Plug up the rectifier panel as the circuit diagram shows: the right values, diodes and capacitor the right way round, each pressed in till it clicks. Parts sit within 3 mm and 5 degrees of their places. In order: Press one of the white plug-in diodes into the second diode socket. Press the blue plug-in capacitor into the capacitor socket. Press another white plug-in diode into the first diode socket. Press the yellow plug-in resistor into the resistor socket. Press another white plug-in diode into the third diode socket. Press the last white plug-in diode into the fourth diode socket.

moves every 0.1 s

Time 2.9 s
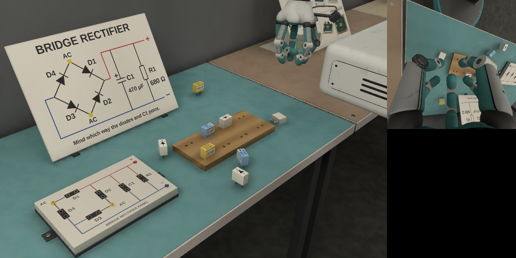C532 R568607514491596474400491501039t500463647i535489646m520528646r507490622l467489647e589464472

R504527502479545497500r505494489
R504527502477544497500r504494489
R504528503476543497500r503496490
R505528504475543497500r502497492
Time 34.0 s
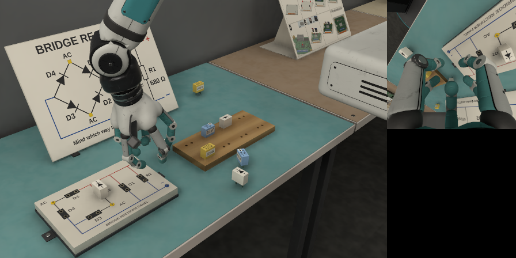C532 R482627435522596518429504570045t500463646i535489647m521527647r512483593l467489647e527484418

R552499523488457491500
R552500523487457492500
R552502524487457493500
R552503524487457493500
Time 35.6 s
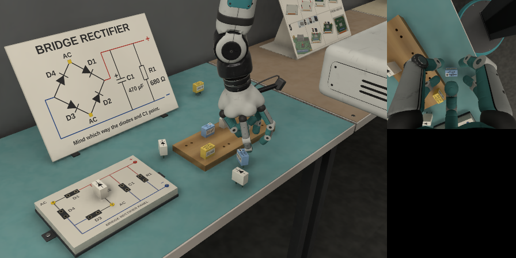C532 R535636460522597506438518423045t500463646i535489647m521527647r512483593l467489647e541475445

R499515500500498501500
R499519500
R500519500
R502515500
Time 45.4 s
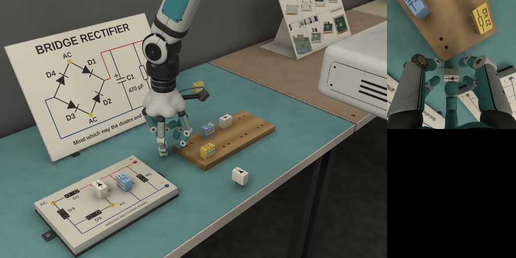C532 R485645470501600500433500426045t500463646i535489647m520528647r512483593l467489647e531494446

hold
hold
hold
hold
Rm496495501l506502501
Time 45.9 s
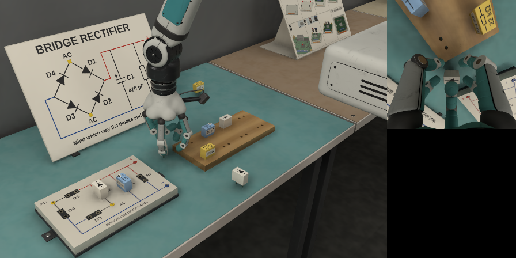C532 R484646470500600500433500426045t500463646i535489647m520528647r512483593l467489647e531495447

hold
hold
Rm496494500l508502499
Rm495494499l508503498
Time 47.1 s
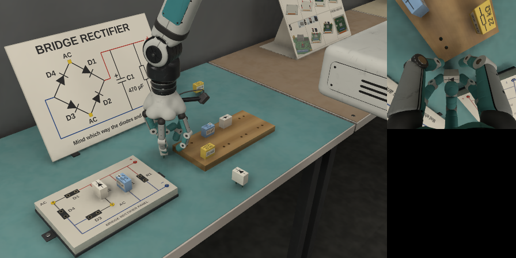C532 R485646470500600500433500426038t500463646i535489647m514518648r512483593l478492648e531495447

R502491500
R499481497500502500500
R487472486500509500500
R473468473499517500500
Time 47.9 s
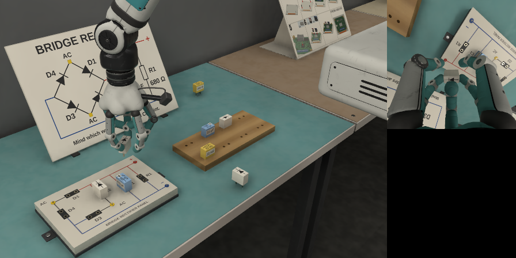C532 R461630448501600499406501467038t500463646i535489647m514519648r512483593l477493648e527490432

R453495453499530500500
R453499453499530500500
R455505456499529499500
R460511461499526499500
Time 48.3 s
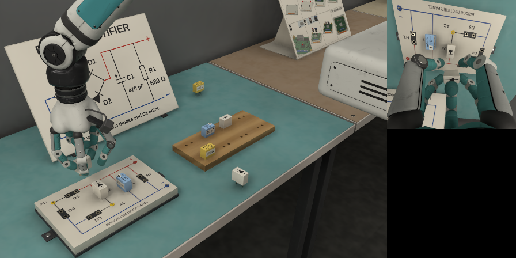C532 R441631428502600498401503510038t500463646i535489647m514519648r512483593l477493648e520503421

R476517476499516500500
R492518491499506501500
R501512500
R502504501
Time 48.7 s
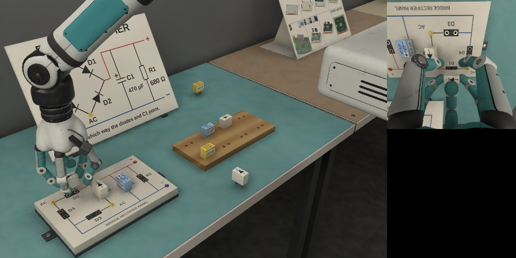C532 R436638424502600497402503520038t500463646i535489647m514519648r512483593l477493648e518515418

hold
hold
R501501500
R502504500500499500500
R502505500
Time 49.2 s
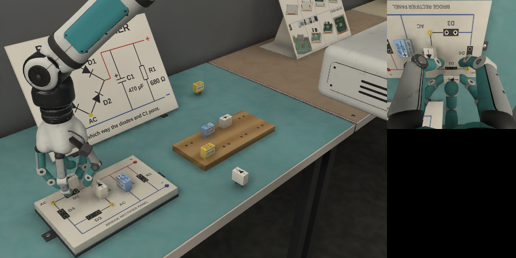C532 R436639424502600496402503519038t500463646i535489647m514519648r512483593l477493648e518516418

R502505500
hold
R501500500
hold
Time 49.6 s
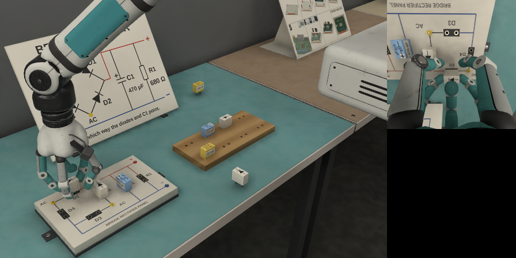C532 R436641424502600496402503519038t500463646i535489647m514519648r512483593l477493648e518518418

hold
R502503500501500501500
R502507500502501501500
R502508499
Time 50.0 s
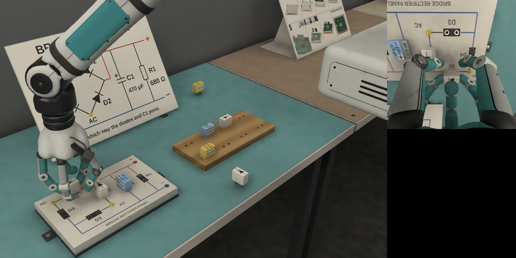C532 R436643424501600498402502519038t500463646i535489647m514519648r512483593l478493648e518519417

R501506500
Rm497497498l504502498
Rm496496497l506503497
R502500500m493495496l508505496
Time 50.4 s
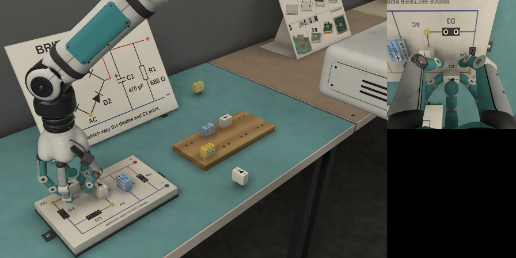C532 R436643424501600498402501520038t500463646i535489647m515518647r512483593l478491647e518520417

R503496500m491494495l510508495
R503496500m488494494l510509495
R502496500m487494494l509510495
hold
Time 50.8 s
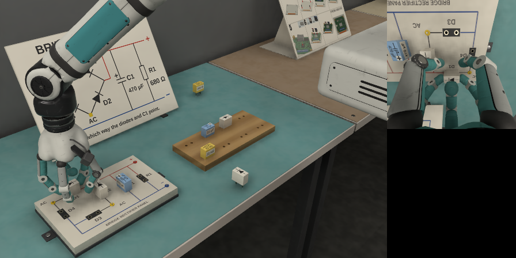C532 R436643424501600498402502520038t500463646i535489647m514519647r512483593l477493648e518519417

hold
Rm504505499l494498500
hold
Rm504504499l494497499
Rm505505499l494497499
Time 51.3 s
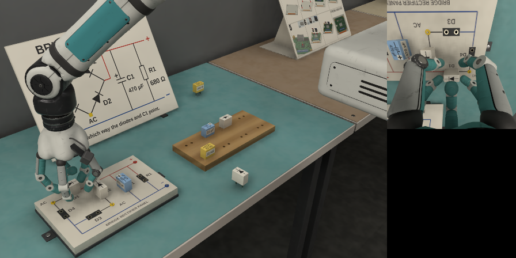C532 R436642424501600498402502520042t500463646i535489647m517523646r512483593l472492647e518519417

Rm504505500l495498499
hold
hold
hold
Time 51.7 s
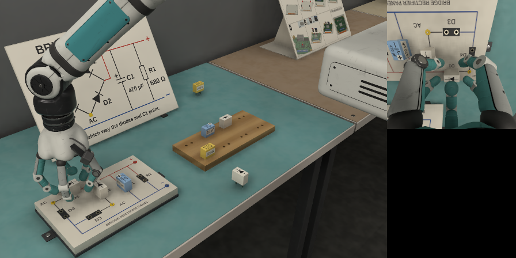C532 R436642424501600498402502520045t500463646i535489647m521528646r512483593l468490646e518519417

hold
R502490500
R503481503
R511476518
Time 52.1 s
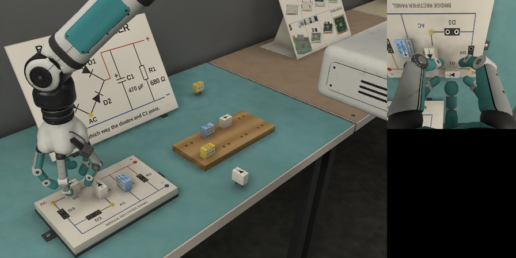C532 R437638425501600498402501520046t500463646i535489647m521528646r512483593l468490646e518515417

R521477536
R527481549500500501500
R530487554
R531492555
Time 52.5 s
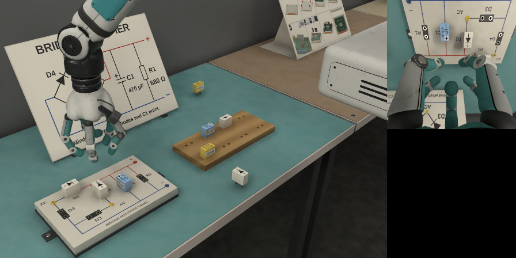C532 R448631446500600498402500520046t500463646i535489647m521528646r512483593l468490646e522501428

R531494555
R531495556
R531496556
R532497556
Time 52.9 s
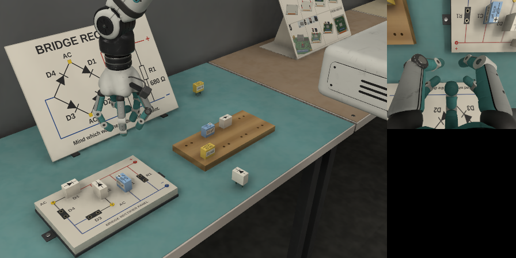C532 R461630470500600498402500520046t500463646i535489647m521528646r512483593l468490646e528496441

R532497556501501500500
R531497556
R531498556
R531499556
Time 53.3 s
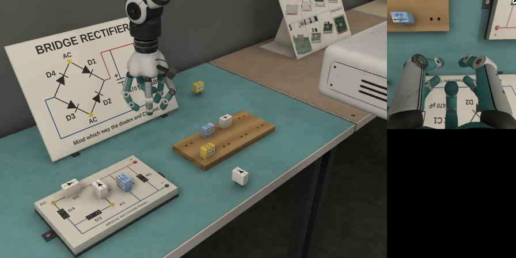C532 R475629494500600498402500520046t500463646i535489647m521528646r512483593l468490646e535495453

R531500556
R531500556501500501500
R531501556
R531501556
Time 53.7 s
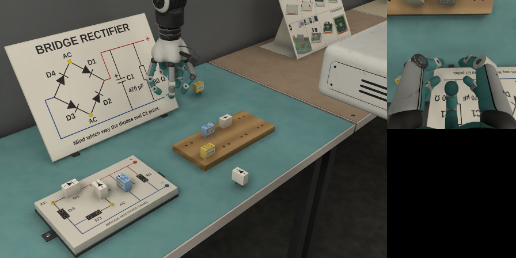C532 R487630519499600499402499520046t500463646i535489647m521528646r512483593l468490646e543498466

R531502556
R531503555
R531504555
R530506554501500500500
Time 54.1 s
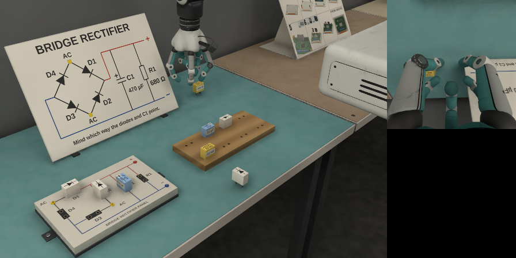C532 R500632543499600499402499520046t500463646i535489647m521528646r512483593l468490646e551508476

R528508549
R520510535
R512509520
R506505508
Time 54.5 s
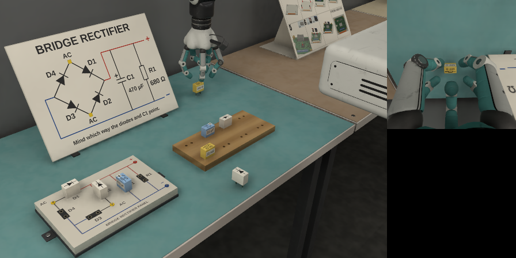C532 R508636556499600499402499520046t500463646i535489647m521528646r512483593l468490646e557521482

hold
hold
hold
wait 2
R500499499
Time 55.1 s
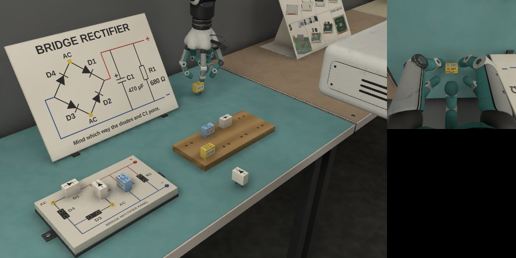C532 R508636556499600500402499520046t500463646i535489647m521528646r512483593l468490646e557522483

hold
hold
hold
R501506499501500500500
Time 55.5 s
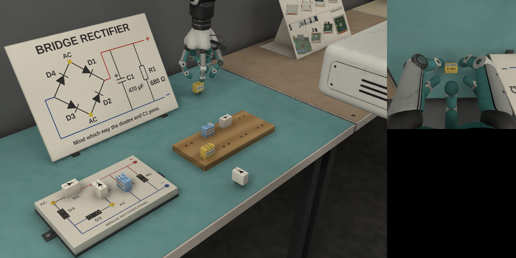C532 R508636556499600500402499520046t500463646i535489647m521528646r512483593l468490646e557522483

R501514499501500499500
R501519499
R501518500
R501515500
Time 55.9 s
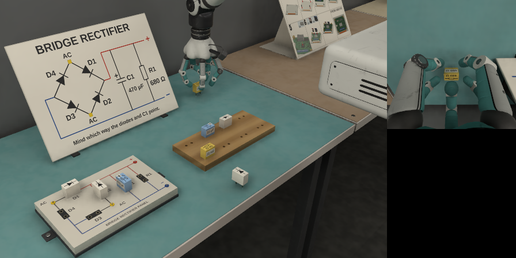C532 R508644556500600500402500520046t500463646i535489647m521528646r512483593l468490646e557530482

R501509500
R501504499
hold
hold
hold
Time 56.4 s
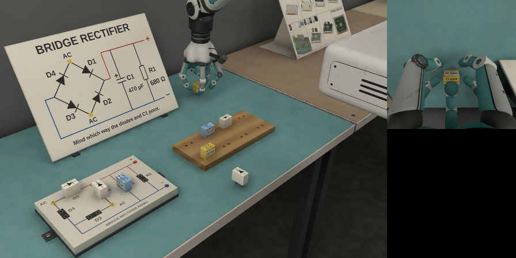C532 R508646556500600500402500520046t500463646i535489647m521528646r512483593l468490646e557533482

Rm496495501l506502501
hold
hold
Rm496495500l507502500
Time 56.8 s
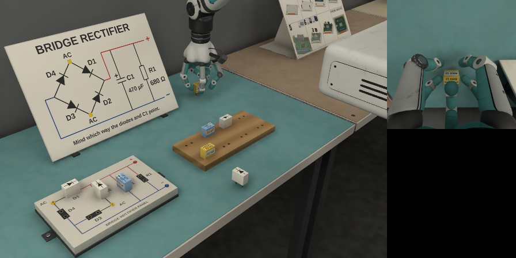C532 R508646556500600500402500520042t500463646i535489647m517524647r512483593l473491648e557533482

Rm496494500l507502499
Rm496494499l507502499
Rm496495499
Rm494493498l507503498
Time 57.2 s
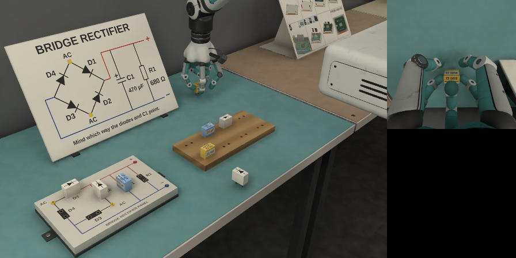C532 R508646556500600500402500520039t500463646i535489647m515520648r512483593l477492648e557533482

Rl508504497
Rm493493497l509505497
Rm491493496l509506496
Rm489492494l510507495
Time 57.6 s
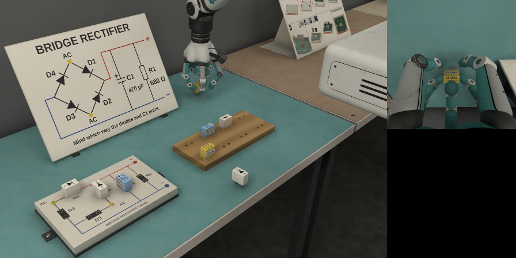C532 R508646556500600500402500520038t500463646i535489647m515519648r512483593l478492648e557533482

R501498499m488492494l511508494
R501490499
R500481497500499500500
R497477484500494500500
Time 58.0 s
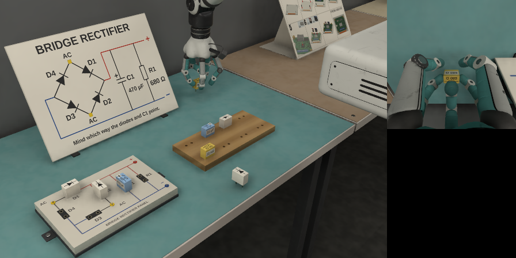C532 R507641555500600500402500519038t500463646i535489647m514519648r512483593l478492648e557528482

R493477468500488500500
R489479455500483499500
R486483445500479498500
R485488439500477498500
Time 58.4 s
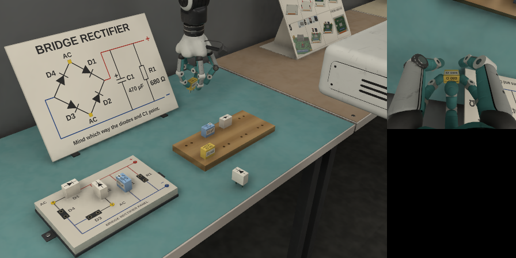C532 R502634535501600501400501492038t500463646i535489647m514519648r512483593l478492648e551507476

R484490438500476499500
R484492438499476499500
R484493438499476499500
R484494438499476499500
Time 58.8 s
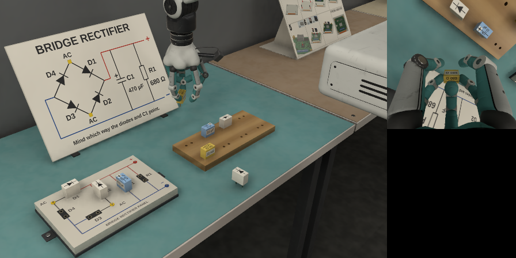C532 R494631508502600502410503457038t500463646i535489647m514519648r512483593l478492648e545493464

R484495438499476499500
R483497438499476499500
R483497438500476499500
R483497438500476499500
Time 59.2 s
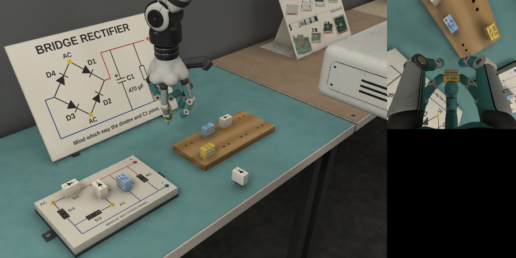C532 R486630482503600503431505428038t500463646i535489647m513519648r512483593l478492648e538486451

R483499437499476499500
R483500438499476499500
R483501438499476499500
R484504440499476499500
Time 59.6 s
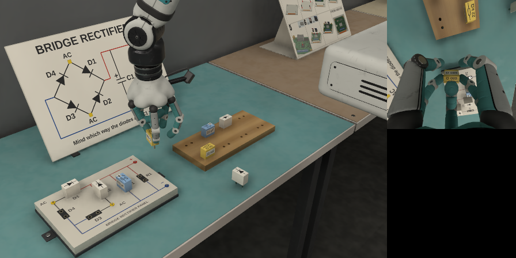C532 R478630455504600504461505408038t500463646i535489647m513519648r512483593l478492648e532484436

R484509442499477499500
R488513456499483500500
R495517477499492500500
R500515494499498501500
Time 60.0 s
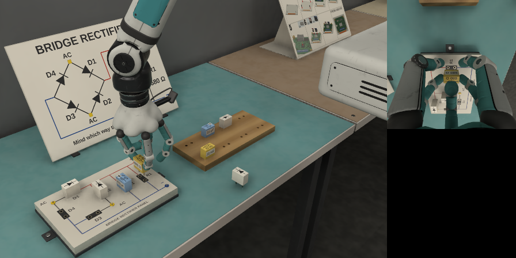C532 R474637440505600504480505402038t500463646i535489647m513519648r512483593l478492648e526488426

R501508500
hold
hold
R501499500500500500500
hold
